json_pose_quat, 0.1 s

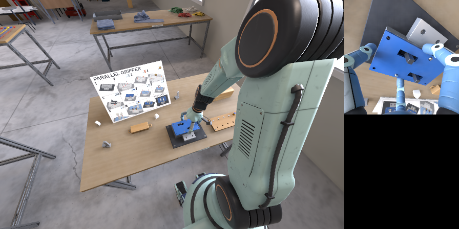R 347 -30 47, 0 16 -99, 0 99 16, 95, tips 0 -60 146, 48 24 146, -47 24 146. Base. Camera 41 187 658, 55 -19 -81, -32 -95 0
{"arm": {"position": [0.347, -0.030, 0.047], "rotation": [0.002, 0.000, 0.997, 0.081], "gripper": 0.095, "thumb": [0.000, -0.060, 0.146], "index": [0.048, 0.024, 0.146], "middle": [-0.047, 0.024, 0.146]}, "base": [0.000, 0.000, 0.000]}

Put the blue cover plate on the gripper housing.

{"arm": {"position": [0.347, -0.030, 0.043], "gripper": 0.081, "index": [0.034, 0.021, 0.144], "middle": [-0.034, 0.022, 0.145]}}
